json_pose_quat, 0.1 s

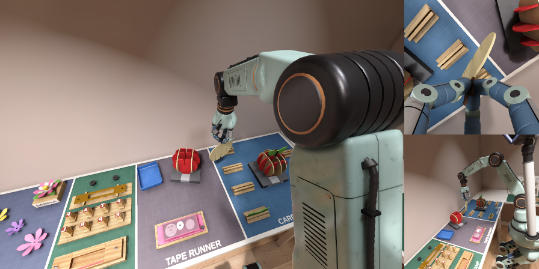R 497 -31 214, 0 -2 -100, 95 32 -1, 0, tips 0 -9 146, 5 5 145, -6 5 145. Base. Camera 56 187 689, 71 -20 -68, -28 -96 0
{"arm": {"position": [0.497, -0.031, 0.214], "rotation": [0.005, 0.583, 0.813, -0.008], "gripper": 0.000, "thumb": [0.000, -0.009, 0.146], "index": [0.005, 0.005, 0.145], "middle": [-0.006, 0.005, 0.145]}, "base": [0.000, 0.000, 0.000]}

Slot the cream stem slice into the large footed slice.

{"arm": {"position": [0.503, 0.002, 0.236], "rotation": [0.002, 0.517, 0.856, -0.009], "thumb": [0.000, 0.004, 0.139], "index": [-0.008, -0.005, 0.136], "middle": [0.006, -0.004, 0.136]}}
